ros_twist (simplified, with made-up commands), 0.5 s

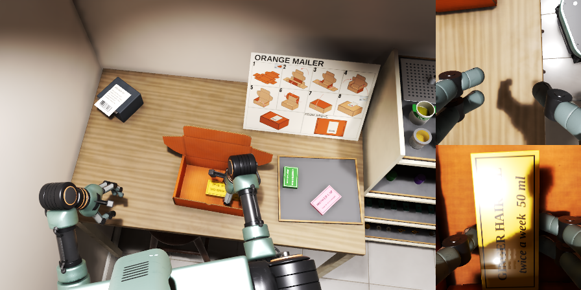R 461 -195 26, 5 17 -98, 94 -34 -1, 48, tips 0 -33 145, 12 32 147, -12 32 146. L 430 157 178, 13 -39 -91, -88 37 -29, 43, tips 0 31 145, 12 -29 147, -12 -30 146. Base. Camera 4 -87 1398, 42 -7 -91, -18 -98 0

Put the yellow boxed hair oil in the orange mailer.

right_twist: {linear: {x: -0.006, y: -0.011, z: 0.085}, angular: {x: 0.00, y: 0.00, z: 0.00}}
right_gripper: {position: 0.066}
right_thumb: {thumb_x: 0.000, thumb_y: -0.026, thumb_z: 0.002}
right_index: {index_x: 0.000, index_y: 0.022, index_z: 0.001}
right_middle: {middle_x: 0.000, middle_y: 0.022, middle_z: 0.001}
left_twist: {linear: {x: 0.000, y: 0.000, z: 0.000}, angular: {x: 0.00, y: 0.00, z: 0.00}}
left_gripper: {position: 0.044}
left_thumb: {thumb_x: 0.000, thumb_y: 0.000, thumb_z: 0.000}
left_index: {index_x: 0.000, index_y: 0.000, index_z: 0.000}
left_middle: {middle_x: 0.000, middle_y: 0.000, middle_z: 0.000}
cmd_vel: {linear: {x: 0.000, y: 0.000}, angular: {z: 0.000}}
